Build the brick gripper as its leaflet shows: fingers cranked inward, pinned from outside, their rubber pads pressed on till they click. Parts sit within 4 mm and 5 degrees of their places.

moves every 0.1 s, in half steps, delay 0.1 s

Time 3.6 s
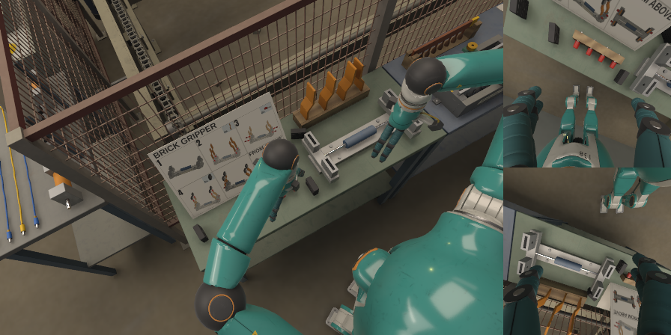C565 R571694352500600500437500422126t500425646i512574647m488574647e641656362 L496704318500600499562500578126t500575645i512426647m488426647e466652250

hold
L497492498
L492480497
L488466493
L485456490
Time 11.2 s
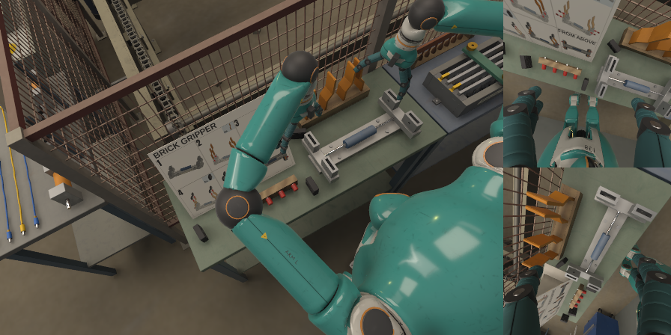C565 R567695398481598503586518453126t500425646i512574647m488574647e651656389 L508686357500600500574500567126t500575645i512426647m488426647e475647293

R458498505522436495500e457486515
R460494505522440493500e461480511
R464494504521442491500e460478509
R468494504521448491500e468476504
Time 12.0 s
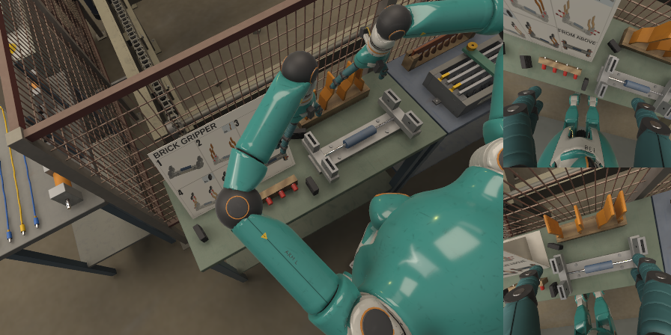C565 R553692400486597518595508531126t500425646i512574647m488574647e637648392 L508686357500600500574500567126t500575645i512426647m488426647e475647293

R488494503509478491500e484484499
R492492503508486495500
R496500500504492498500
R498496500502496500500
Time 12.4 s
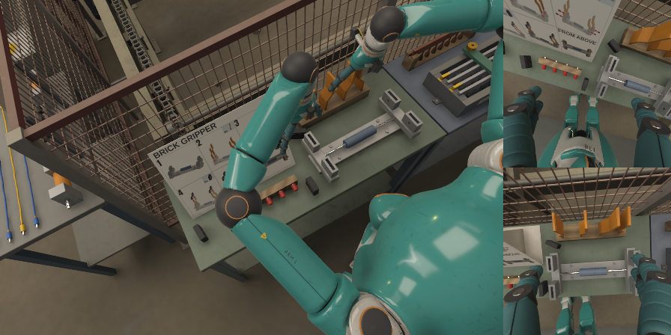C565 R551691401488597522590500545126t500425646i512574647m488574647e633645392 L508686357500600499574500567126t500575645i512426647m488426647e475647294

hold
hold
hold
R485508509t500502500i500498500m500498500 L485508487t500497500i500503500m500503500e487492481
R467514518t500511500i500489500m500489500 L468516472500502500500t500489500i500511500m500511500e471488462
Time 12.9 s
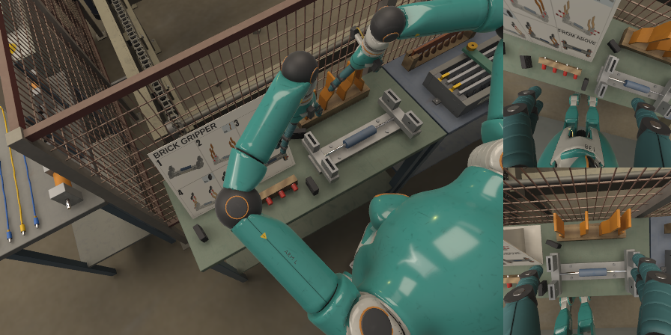C565 R551691401488597523589500546126t500425646i512574647m488574647e633644392 L508686357500600500574500567126t500575645i512426647m488426647e475647293

R448522526t500512500i500488500m500488500 L449522455t500488500i500512500m500512500e456500445
R432528533t500511500i500489500m500489500 L434530442500504500500t500489500i500511500m500511500
R424528539502500500500t500508499i500490499m500490499 L428530439t500492500i500511500m500511500
R425534541t500506500i500489500m500489500 L428534437500504500500t500494500i500511500m500511500
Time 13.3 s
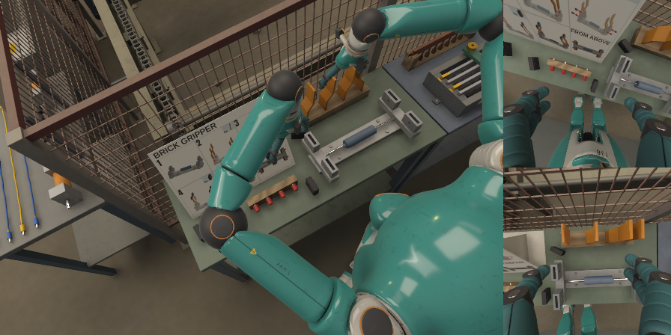C565 R540695406488597523589500546108t500437646i512562647m488562647e622646394 L498690347500600500575500566108t500563646i512438647m488438647e466647282

R430532539t500505500i500489500m500489500 L428532437500504500500t500495500i500511500m500511500
R442532530t500506500i500488500m500488500 L427534435498504500500t500494500i500511500m500511500
R465534516t500507500i500489500m500489500 L427534435498504500500t500493500i500511500m500511500
R488532507t500508500i500489500m500489500 L428532437500504500500t500492500i500511500m500511500
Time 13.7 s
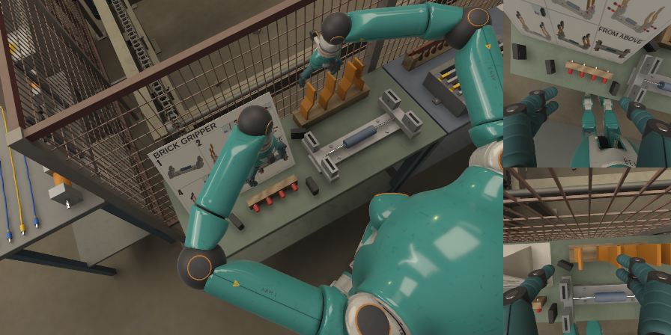C565 R525702414489597523589500545088t500444646i512549647m488549647e607651395 L482698333500600500577500564088t500556646i512451647m488451647e455653265

R500520502t500508500i500488500m500488500 L430532437500504500500t500492500i500511500m500511500
Rt500509500i500488500m500488500 L430534437500504500500t500491500i500512500m500512500e484512417
Rt500509500i500488500m500488500 L427534435500504500500t500491500i500512500m500512500e490508418
Rt500509500i500488500m500488500 L425534435t500491500i500512500m500512500e495512424
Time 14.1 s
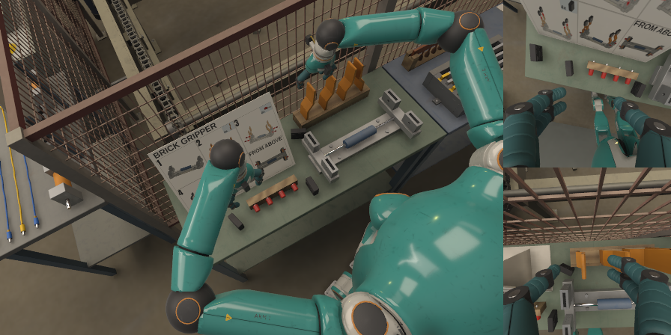C565 R523707415488597523589500546063t500454646i512534647m488534647e605653396 L464706317500600500579500561063t500545646i512465647m488465647e450657242

Rt500510500i500488500m500488500 L425532435498504500500t500490500i500506500m500506500e501508426
Rt500512500i500489500m500489500 L428534437500504500500t500489500i500506500m500506500
Rt500512500i500494500m500494500 L428532437500504500500t500488500i500504500m500504500
Rt500513500i500495500m500495500 L428536437500504500500t500497499i500502499m500502499
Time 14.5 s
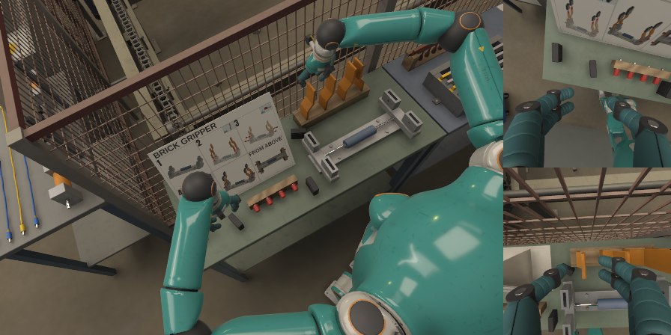C565 R523706415488597523589500546037t500467646i512521647m488521647e606653396 L448714303501600500581499559042t500534646i512474647m488474647e451659226

Rt500512500 L428532437500504502500t500492498i500508498m500508498
Rt500507498i500493498m500493498 L428532437t500495500i500501500m500501500
Rt500503500i500499500m500499500 L430532439500504500500t500491498i500505499m500505499
Rt500502500 L436530442t500483495i500511497m500511497
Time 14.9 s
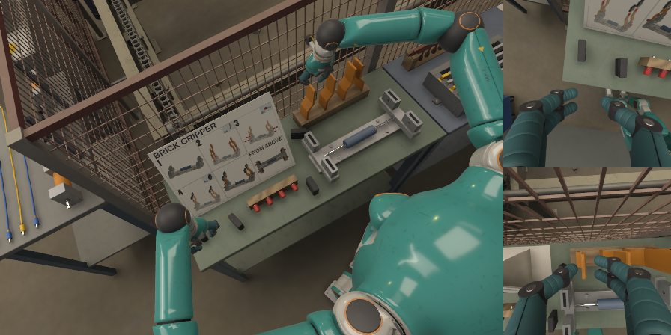C565 R523707415488597523589500546020t500479645i512516646m488516646e606653396 L432721288500600500583500556030t500526645i512479646m488479646e453661215

L451522455500502502500t500499500i500498500m500498500
Rt500502500 L466514470500502502500
Ri500501500m500501500 L483508487t500508503i500492502
Lm500496501
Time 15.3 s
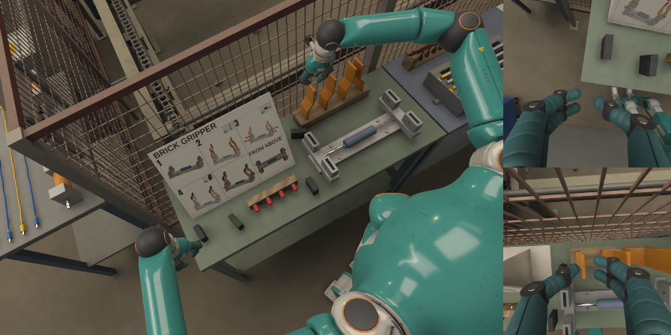C565 R523707415488597523589500546020t500480646i512517647m488517647e606653396 L423725280500600500584500555022t500520644i512481645m488481645e454661212

L500500500
hold
hold
R498514498
R496528496
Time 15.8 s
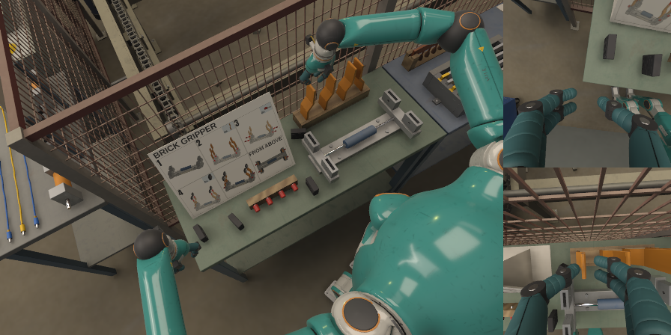C565 R523707415488597523589500546020t500481646i512518647m488518647e606653396 L422726279500600500584500555029t500524645i512477646m488477646e454661212

R496536494
R494536494
R494532494
R496526494t500504500i500495500m500495500
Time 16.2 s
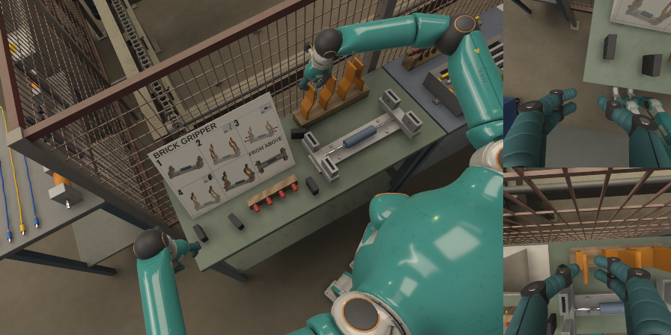C565 R522714414488597523589500545020t500481646i512518647m488518647e605656396 L422726279500600500584500555029t500524645i512477646m488477646e454661212

R498518496t500505500
Rt500505500i500495500m500495500
R500502500t500505500i500494500m500494500
Rt500505500i500494500m500494500
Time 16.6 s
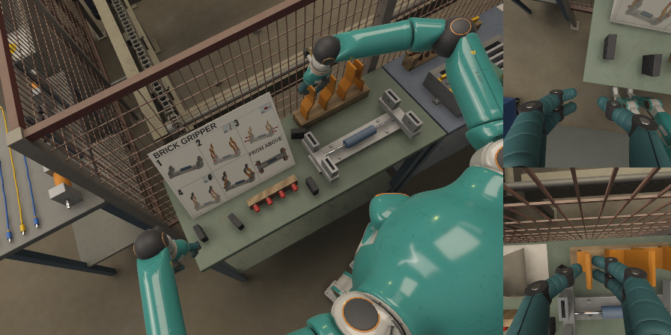C565 R522718413488597523589500546011t500485646i512513647m488513647e604658397 L422726279500600500584500555029t500524645i512477646m488477646e454661212

Rt500505500i500494500m500494500
Rt500501500i500499500m500497500
Rt500510495i500492496m500492496
Rt500520489i500485492m500485492
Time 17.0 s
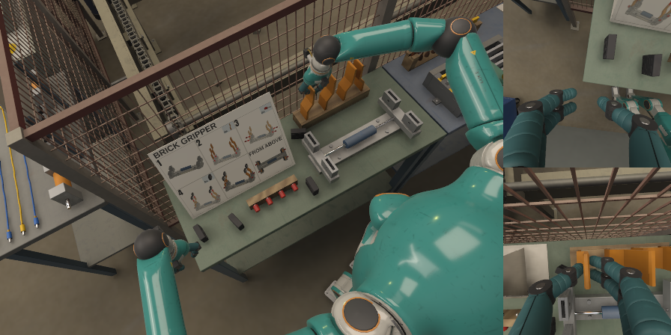C565 R522718413488597523589500546005t500488646i512510648m488510648e604658397 L422726279500600500584500555029t500524645i512477646m488477646e454661212

Rt500527484i500479489m500479489
Rt500525485
hold
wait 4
R496480498
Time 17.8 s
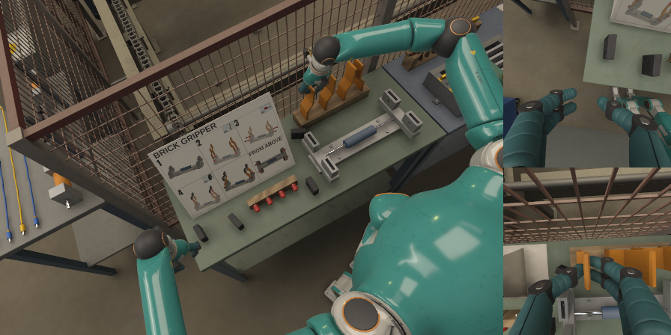C565 R522718413488597523589500546002t500490645i512509646m488509646e604658397 L422726280500600500584500555029t500524645i512477646m488477646e454661212

R494462496
R494440496
R500424494
R509416479e507456489
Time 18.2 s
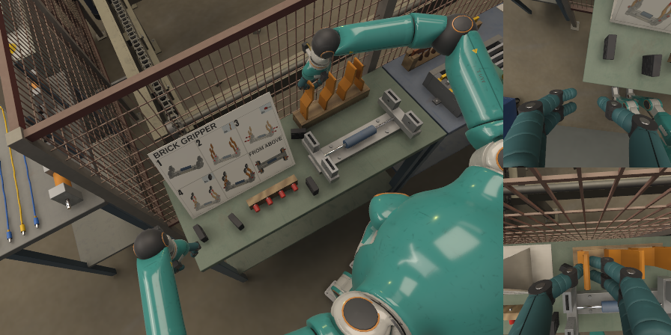C565 R521707413488597523589500546002t500490645i512509646m488509646e603653395 L422726280500600500584500555029t500524645i512477646m488477646e454661212

R517418459
R526436434
R530456416
R528474406498500500500
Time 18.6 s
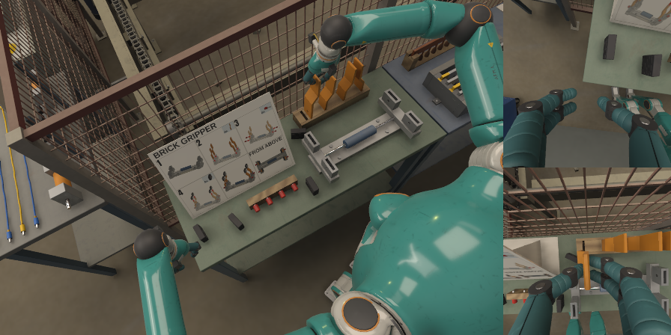C565 R526693399488596524589500546002t500490645i512509646m488509646e608645394 L422726280500600500584500555029t500524645i512477646m488477646e454661212

R523480402
R521482400
R519484400e495472488
R519484400e491470487
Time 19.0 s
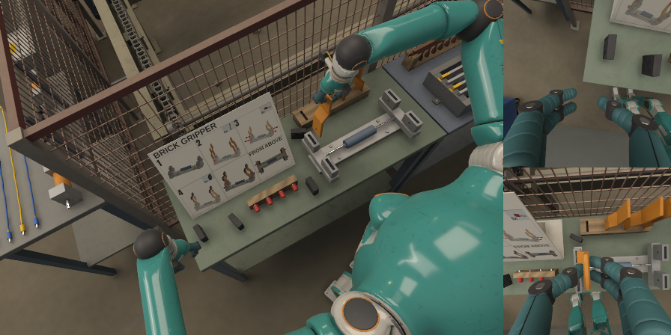C565 R532690378488596524589500546002t500490645i512509646m488509646e609640392 L422726280500600500584500555029t500524645i512477646m488477646e454661212

R520484404e483476487
R516484417e481476485
R513492431e481480487
R509496451e485484489
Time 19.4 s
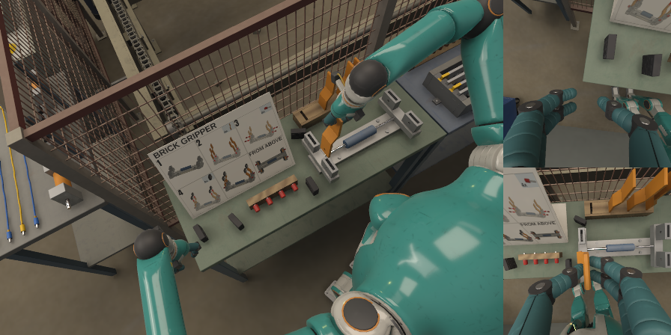C565 R535688362488596524589500545002t500490645i512509646m488509646e606636389 L422726279500600500584500555029t500524645i512477646m488477646e454661212

R506504468
R503512484498500500500
R500516494
R500514500
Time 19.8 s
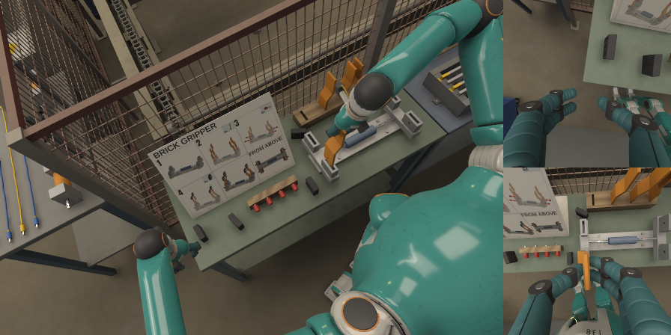C565 R536690356488597523589500545002t500490645i512509646m488509646e603635388 L422726280500600500584500555029t500524645i512477646m488477646e454661212

R500508500
R500506500
R500506500
R500506500
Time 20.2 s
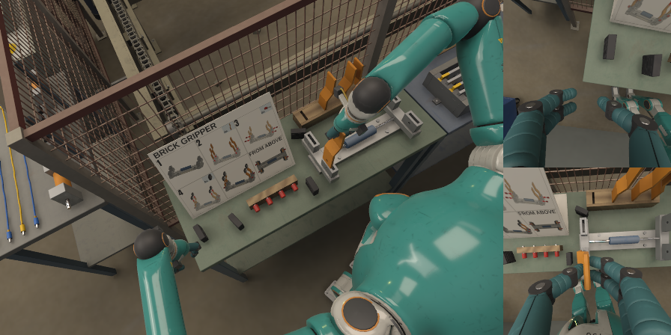C565 R536692356488597523589500545002t500490645i512509646m488509646e603636389 L422726279500600500584500555029t500524645i512477646m488477646e454661212

R502504500
hold
R500498498
hold
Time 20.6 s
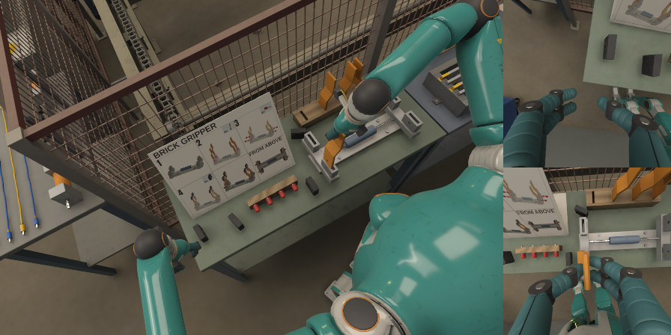C565 R537693356488597523589500545002t500490645i512509646m488509646e603636389 L422726280500600500584500555029t500524645i512477646m488477646e454661212

hold
hold
R504498502
R506500502
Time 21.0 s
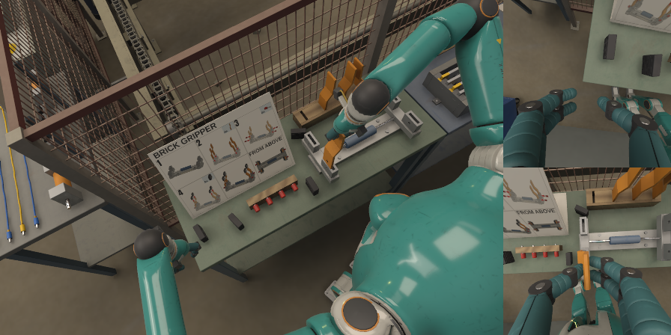C565 R536694356488597523589500545002t500490645i512509646m488509646e602636389 L422726279500600500584500555029t500524645i512477646m488477646e454661212

R508504501m500479489
R508504501
R506506502
R506506502
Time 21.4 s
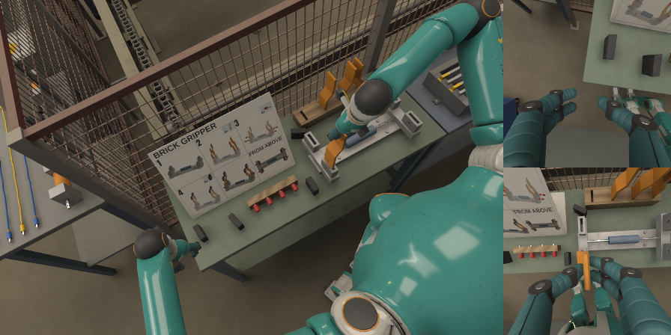C565 R538695356488597523589500545002t500490645i512509646m488509646e604637390 L422726280500600500584500555029t500524645i512477646m488477646e454661212

R504508502
R502508500
R500508500
R498506498
